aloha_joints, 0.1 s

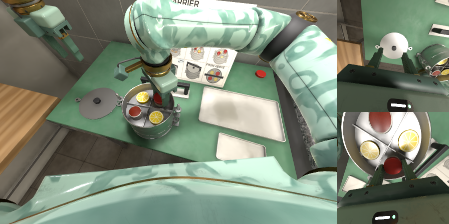R joints 97 13 -81 112 133 -123 23, 378 4 124, 0 0 -100, 88 48 0, 48. L joints 123 50 -102 95 143 -115 60, 518 288 196, 0 0 -100, -36 -93 0, 52. Torso joints 270. Base. Camera 157 -5 436, 46 -4 -89, -8 -100 0
[2.139, 0.881, -1.781, 1.653, 2.493, -2.015, 1.055, 0.48, 1.701, 0.219, -1.413, 1.956, 2.319, -2.145, 0.404, 0.43, 0.270, 0.000, 0.000, 0.000]

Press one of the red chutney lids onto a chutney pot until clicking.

[2.139, 0.879, -1.781, 1.648, 2.495, -2.017, 1.052, 0.48, 1.674, 0.219, -1.422, 1.953, 2.291, -2.140, 0.395, 0.31, 0.270, 0.000, 0.000, 0.001]
